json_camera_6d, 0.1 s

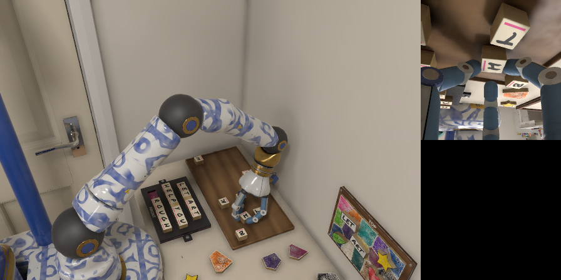R 93 222 1173, -32 89 33, 23 41 -88, 26, tips 0 -21 146, 20 13 146, -16 9 145. Camera 934, -1 -79 -62
{"arm": {"position": [0.093, 0.222, 1.173], "rotation": [0.919, 0.206, 0.336, 0.230, 0.414, -0.881], "gripper": 0.026, "thumb": [0.000, -0.021, 0.146], "index": [0.020, 0.013, 0.146], "middle": [-0.016, 0.009, 0.145]}}

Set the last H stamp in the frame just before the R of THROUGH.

{"arm": {"position": [0.093, 0.222, 1.173], "rotation": [0.919, 0.206, 0.336, 0.230, 0.414, -0.881], "gripper": 0.009, "thumb": [0.000, -0.018, 0.145], "index": [0.015, 0.009, 0.144], "middle": [-0.014, 0.008, 0.145]}}
